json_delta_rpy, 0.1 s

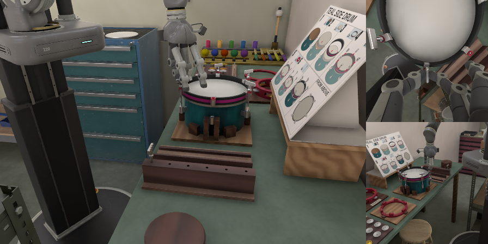R 388 275 187, 9 -4 -99, 92 -37 10, 2, tips 0 -13 175, 30 95 176, 0 12 178, -30 97 176. Base. Camera 954 -342 468, -59 65 -47, 75 66 -2

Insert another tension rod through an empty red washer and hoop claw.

{"arm": {"position": {"x": 1.0, "y": -0.4, "z": 0.1}, "rotation": {"roll": -0.2, "pitch": -0.5, "yaw": -0.5}, "grip": 0.00, "thumb": {"thumb_x": 0.0, "thumb_y": -5.1, "thumb_z": 1.0}, "middle": {"middle_x": 0.0, "middle_y": 6.1, "middle_z": 2.0}}}
